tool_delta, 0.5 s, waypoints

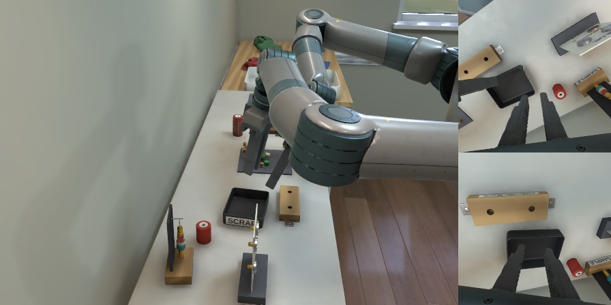R 122 623 1025, -42 90 -14, -24 -25 -94, 36. L 57 517 920, -17 98 9, -49 -1 -87, 22. Base. Camera 722, 0 46 89, 100 -1 0

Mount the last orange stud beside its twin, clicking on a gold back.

R412308478515565512500 L479304567508437513500 B500500500
